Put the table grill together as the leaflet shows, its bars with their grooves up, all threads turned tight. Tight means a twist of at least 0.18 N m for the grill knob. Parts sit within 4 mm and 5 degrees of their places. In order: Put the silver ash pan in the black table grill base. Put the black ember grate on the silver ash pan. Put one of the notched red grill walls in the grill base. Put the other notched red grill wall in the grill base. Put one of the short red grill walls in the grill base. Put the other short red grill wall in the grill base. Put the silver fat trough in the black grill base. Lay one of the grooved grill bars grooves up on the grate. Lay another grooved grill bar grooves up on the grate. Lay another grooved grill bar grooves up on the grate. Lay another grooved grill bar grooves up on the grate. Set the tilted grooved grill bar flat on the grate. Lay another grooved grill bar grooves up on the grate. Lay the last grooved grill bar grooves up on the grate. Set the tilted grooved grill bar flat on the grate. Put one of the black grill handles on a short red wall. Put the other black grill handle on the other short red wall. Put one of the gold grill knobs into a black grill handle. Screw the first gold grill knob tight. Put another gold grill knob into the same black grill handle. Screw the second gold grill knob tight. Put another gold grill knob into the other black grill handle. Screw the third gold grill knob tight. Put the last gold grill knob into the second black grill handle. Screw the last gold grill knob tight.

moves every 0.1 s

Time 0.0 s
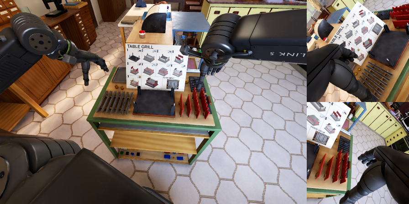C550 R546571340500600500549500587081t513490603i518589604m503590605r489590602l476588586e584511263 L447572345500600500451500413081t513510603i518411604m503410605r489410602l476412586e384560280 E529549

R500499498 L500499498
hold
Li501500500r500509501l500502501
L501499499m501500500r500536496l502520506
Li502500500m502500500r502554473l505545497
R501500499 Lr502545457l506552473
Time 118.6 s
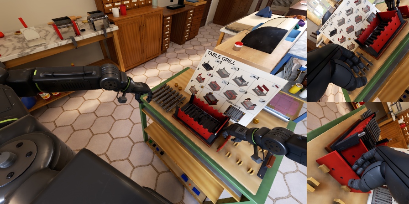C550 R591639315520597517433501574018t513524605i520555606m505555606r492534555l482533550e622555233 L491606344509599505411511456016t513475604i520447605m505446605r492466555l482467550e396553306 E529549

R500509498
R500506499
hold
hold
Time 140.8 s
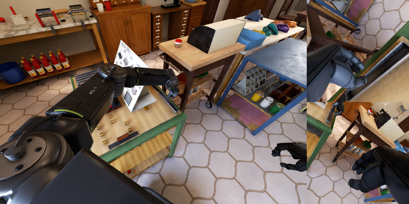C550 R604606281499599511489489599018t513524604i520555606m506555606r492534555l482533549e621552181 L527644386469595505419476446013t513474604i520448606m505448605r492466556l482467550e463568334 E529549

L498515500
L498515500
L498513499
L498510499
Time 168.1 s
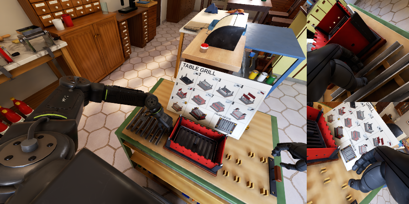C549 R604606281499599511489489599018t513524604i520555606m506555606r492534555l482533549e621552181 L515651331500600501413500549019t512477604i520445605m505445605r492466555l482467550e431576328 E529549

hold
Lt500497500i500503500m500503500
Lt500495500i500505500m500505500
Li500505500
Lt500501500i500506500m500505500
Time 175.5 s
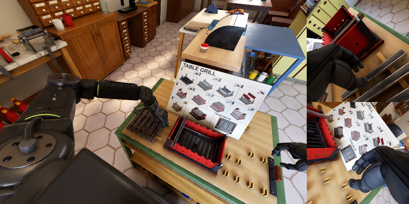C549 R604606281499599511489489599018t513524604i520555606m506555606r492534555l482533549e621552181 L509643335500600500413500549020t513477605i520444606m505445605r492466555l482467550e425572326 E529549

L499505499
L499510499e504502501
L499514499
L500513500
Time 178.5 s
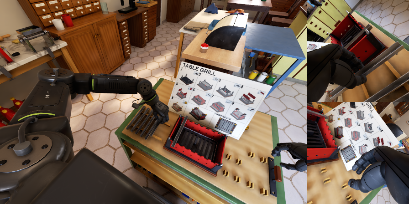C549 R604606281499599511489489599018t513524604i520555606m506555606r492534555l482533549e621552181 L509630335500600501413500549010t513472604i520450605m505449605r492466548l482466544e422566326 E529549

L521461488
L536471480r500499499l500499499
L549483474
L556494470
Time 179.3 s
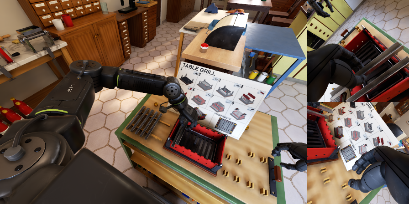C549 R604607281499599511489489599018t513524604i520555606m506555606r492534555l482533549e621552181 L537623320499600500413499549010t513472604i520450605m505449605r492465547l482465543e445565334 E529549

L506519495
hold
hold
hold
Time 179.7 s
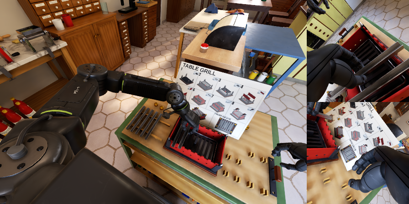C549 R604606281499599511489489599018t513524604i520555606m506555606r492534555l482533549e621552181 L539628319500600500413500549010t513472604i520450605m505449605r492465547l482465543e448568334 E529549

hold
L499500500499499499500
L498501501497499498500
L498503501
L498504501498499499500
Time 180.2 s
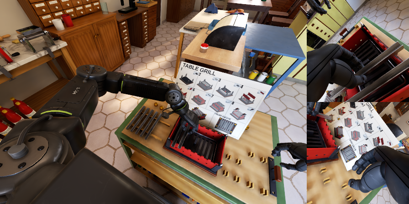C549 R604606281499599511489489599018t513524604i520555606m506555606r492534555l482533549e621552181 L539628320501600498412502548010t513472604i520450605m505449605r492465547l482465543e447569334 E529549

L499505499
L499505499
L499506499
L499506500
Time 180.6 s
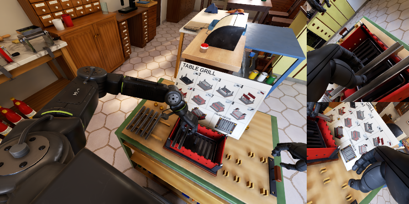C549 R604606281499599511489489599018t513524604i520555606m506555606r492534555l482533549e621552181 L539630320502600497412503547010t513472604i520450605m505449605r492465547l482465543e447570333 E529549

L499506500
L499505499
L499504499
L499503499
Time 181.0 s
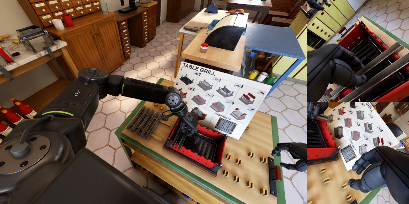C550 R604606281499599511489489599018t513524604i520555606m506555606r492534555l482533549e621552181 L539633320502600497412503547010t513472604i520450605m505449605r492465547l482465543e447571333 E529549

hold
hold
Lt501492498m499504499r500499499
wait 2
Lt500496499i500503499m500502499
Lt500499500i500499500m501500500r500501500
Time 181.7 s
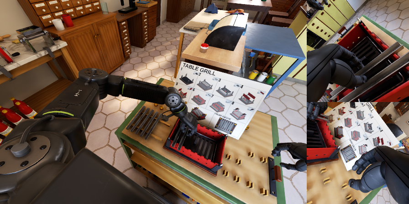C549 R604607281499599511489489599018t513524604i520555606m506555606r492534555l482533549e621552181 L539633320502600497412503547011t513473605i520450605m505449605r492464547l482465543e447572333 E529549

Lt500501500m501499500
Lt500501500i500498500m500498500
Lt500502500i500498500m500497500
Lt500503500i500497500m500497500
Lt500504500
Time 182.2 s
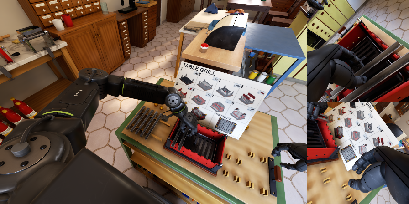C549 R604607281499599511489489599018t513524604i520555606m506555606r492534555l482533549e621552181 L539633320501600497412503547014t513473605i520447605m505446605r492465547l482465543e447572333 E529549

Lt500505500
Lt500506500
hold
Lt500506501
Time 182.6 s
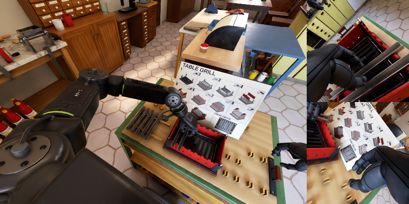C549 R604607281499599511489489599018t513524604i520555606m506555606r492534555l482533549e621552181 L539633320501600497412503547017t513475604i520445605m505445606r492465547l482465543e447572333 E529549

L499499500t500506501
L498491500
L497476501t500506501
L486469506
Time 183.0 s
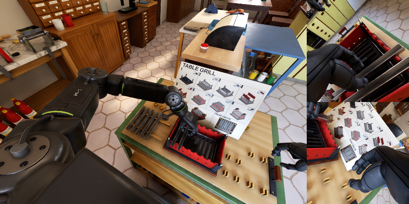C549 R604607281499599511489489599018t513524604i520555606m506555606r492534555l482533549e621552181 L539630320501600497412503547021t513479605i520445605m505445606r492465547l482465543e447570333 E529549

L471474514501500500500t500501500i500499500r500500501l500500501
L456489521501501501500t500497500r500500503l500501503e461489494
L448502526501501501500t500496500r500499504e457493490
L445510528501501501500r500501505l501502505e457496487
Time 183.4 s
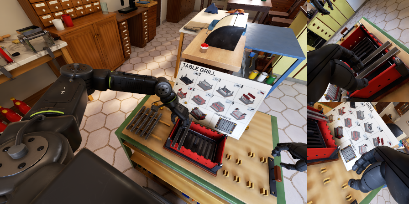C549 R604606281499599511489489599018t513524604i520555606m506555606r492534555l482533549e621552181 L527624326501600498412502548021t513479605i520445605m505445606r492465549l482466545e435566332 E529549

L444513528m500499500r500501503l500500503e459498485
L447518527501501501500r500500502
L451525524502501501500r500500502l500500501
L462534519l500500501
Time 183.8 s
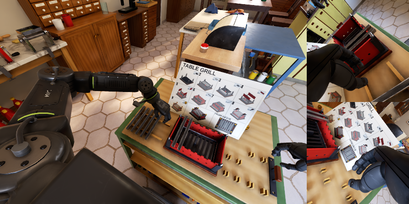C549 R604606281499599511489489599018t513524604i520555606m506555606r492534555l482533549e621552181 L508630336501600500413501549020t513477605i520445605m505444606r492466553l482466548e422566326 E529549

L477540511r500500502
L490536505l500500501
L497522501r500500501l501501501
hold
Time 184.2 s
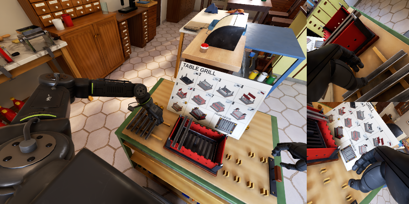C550 R604606281499599511489489599018t513524604i520555606m506555606r492534555l482533549e621552181 L502643339500600500413500549020t513477605i520445605m505444606r492466555l482467549e421571324 E529549

hold
hold
hold
hold
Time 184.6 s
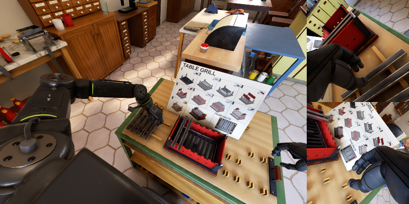C549 R604606281499599511489489599018t513524604i520555606m506555606r492534555l482533549e621552181 L502643339500600501413500549020t513477605i520445605m505444606r492466555l482467550e421571325 E529549

L499505499
L499510498
L499514498
L499514499
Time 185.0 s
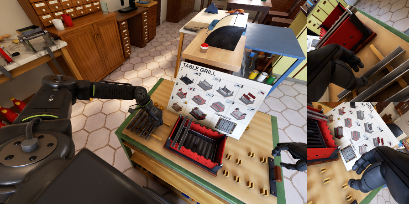C549 R604606281499599511489489599018t513524604i520555606m506555606r492534555l482533549e621552181 L502647339500600501413500549020t513477605i520445605m505444606r492466555l482467550e422572324 E529549

L499512500
L500509499
L500507499
hold
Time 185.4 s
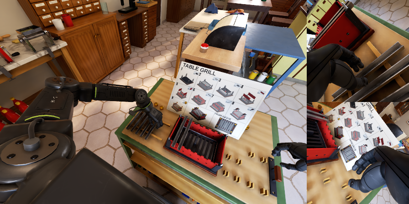C549 R604606281499599511489489599018t513524604i520555606m506555606r492534555l482533549e621552181 L502650339500600501413500549020t513477605i520445605m505444606r492466555l482467550e423574324 E529549

hold
L499500499
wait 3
Lt500496500i500503500m500503500
Lt500494500i500505500m500506500
Lt500494500i500505500
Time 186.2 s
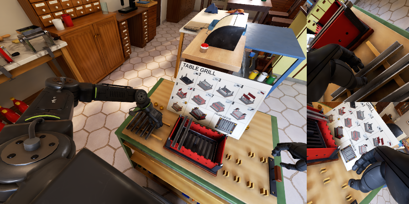C549 R604606281499599511489489599018t513524604i520555606m506555606r492534555l482533549e621552181 L502650339500600501413500549015t513475605i520447606m505447606r492466555l482467550e423574324 E529549

Lt500500499i500506500m500506500
Li500506500m500501500
Lt500493498i499502499m500503498
Lt501486497i499502499m500503498r500500498l500500498
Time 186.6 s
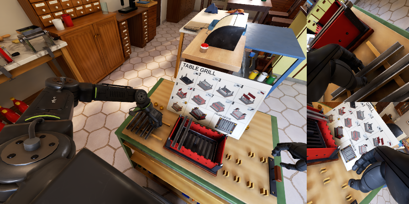C549 R604606281499599511489489599018t513524604i520555606m506555606r492534555l482533549e621552181 L502650339500600501413500549012t512475604i520451606m506450606r492466555l482467550e423574324 E529549

Lm499504498
Li499503498r500500498
L500498500t501490497i499505498m499506498r500500498l501500498
L500497500r500500498e502496502
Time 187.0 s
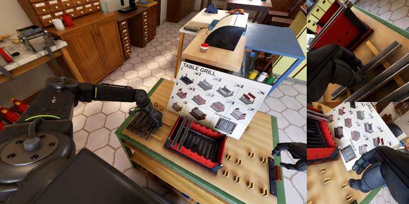C549 R604606281499599511489489599018t513524604i520555606m506555606r492534555l482533549e621552181 L502650339500600501413500549010t513472605i520449605m505449606r492466553l482467548e423574324 E529549

L500494500t501491497r500500498l501500498
L499489499
L499479499r500500498l500500498
L499470499
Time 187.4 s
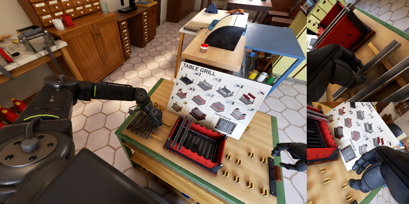C550 R604607281499599511489489599018t513524604i520555606m506555606r492534555l482533549e621552181 L502647339500600501413500549010t513472605i520450605m505450606r492466551l483467546e422572325 E529549

L500463499
L500460500r500500498l500499499
L500459499
L501458499
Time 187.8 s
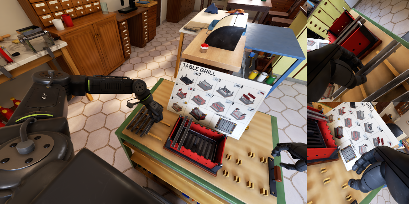C549 R604607281499599511489489599018t513524604i520555606m506555606r492534555l482533549e621552181 L502634339500600501413500549010t513472605i520450605m505450606r492466549l482466544e419567324 E529549

L507459496
L515461491t500490497r499499499l500499499e506486506
L530472483
L543483476
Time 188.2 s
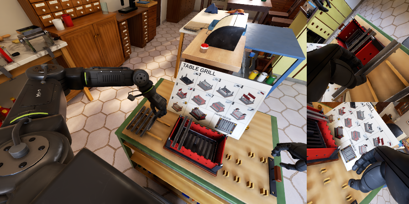C549 R604607281499599511489489599018t513524604i520555606m506555606r492534555l482533549e621552181 L507621336500600501413500549010t512472605i520450605m505450606r492466548l482466543e420562326 E529549

L552493472
L554497471e545502518
L554499470r500499499
L554499470
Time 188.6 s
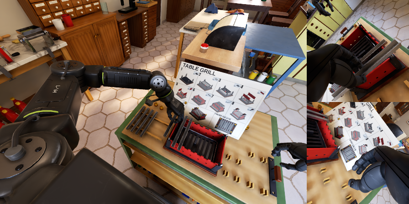C550 R604607281499599511489489599018t513524604i520555606m506555606r492534555l482533549e621552181 L526619327500600501413499549010t512472605i520450605m505450606r491465547l482465543e434563332 E529549

L552503470
L548508473500499499500
L535519480
L521526487
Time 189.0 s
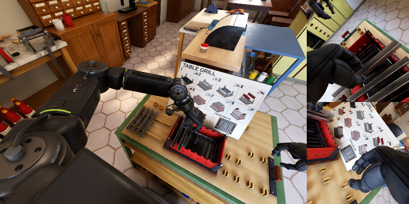C549 R604607281499599511489489599018t513524604i520555606m506555606r492534555l482533549e621552181 L543622318499600500413499548010t512472605i520450605m505450606r491465547l482465543e451566335 E529549

L509523494
hold
L499503499
hold
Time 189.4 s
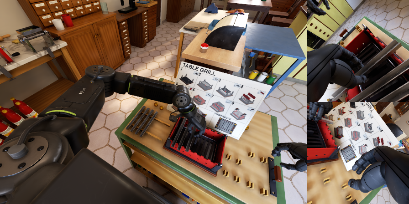C550 R604606281499599511489489599018t513524604i520555606m506555606r492534555l482533549e621552181 L546628316500600500412500548010t512472605i520450605m505450606r491465547l482465543e454569334 E529549

hold
L497500499501502498500
L496501499502503496500
L496503499501502496500
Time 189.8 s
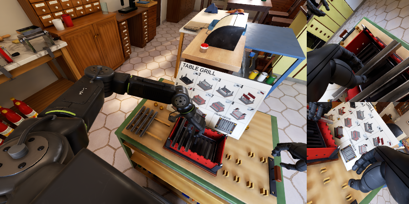C549 R604607281499599511489489599018t513524604i520555606m506555606r492534555l482533549e621552181 L545628316502600502413501550010t512472605i520450605m505450606r491465547l482465543e453570334 E529549

L497504500
L498505500500500499500e501501500
L499506500e502500500
L499506499
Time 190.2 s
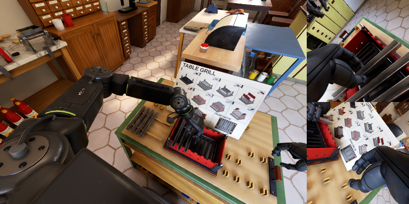C549 R604606281499599511489489599018t513524604i520555606m506555606r492534555l482533549e621552181 L545630316504600502414503550010t512472605i520450605m505450606r491465547l482465543e452570334 E529549

L499506499
L499506499
L499505499
L499504500
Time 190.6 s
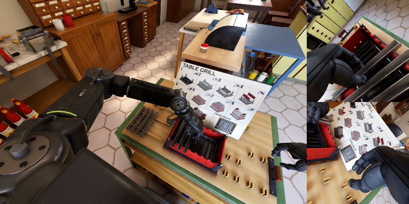C549 R604607281499599511489489599018t513524604i520555606m506555606r492534555l482533549e621552181 L545632316504600502414503550010t512472605i520450605m505450606r491465547l482465543e452572333 E529549

L499503500
hold
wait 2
Lt500495499i500502500m500503499
Lt501500500i500501500m500501500
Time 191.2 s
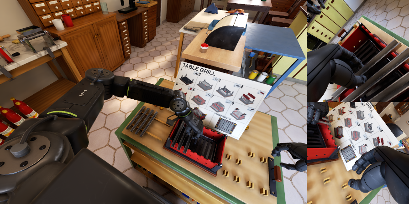C549 R604607281499599511489489599018t513524604i520555606m506555606r492534555l482533549e621552181 L545633316504600502414503550010t512473605i520449606m505450606r491465547l482465543e452572333 E529549

Lt500501500i500499500m500499500
Lt500502500i500498500m500498500
Lt500502500i500497500m500497500
Lt500503500i500497500m500497500
